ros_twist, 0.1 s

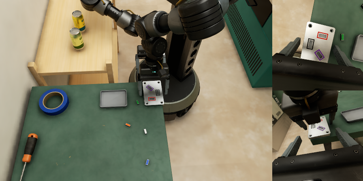R 413 228 36, 57 76 -31, 80 -60 0, 100. L 466 297 16, 24 32 -91, 80 -60 0, 96. Camera 859 633 816, -36 -41 -84, -76 65 1

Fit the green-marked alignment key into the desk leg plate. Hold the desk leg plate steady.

right_twist: {linear: {x: 0.011, y: 0.012, z: 0.024}, angular: {x: 0.00, y: 0.00, z: 0.00}}
right_gripper: {position: 0.100}
left_twist: {linear: {x: 0.003, y: 0.000, z: 0.044}, angular: {x: 0.00, y: 0.00, z: 0.00}}
left_gripper: {position: 0.096}
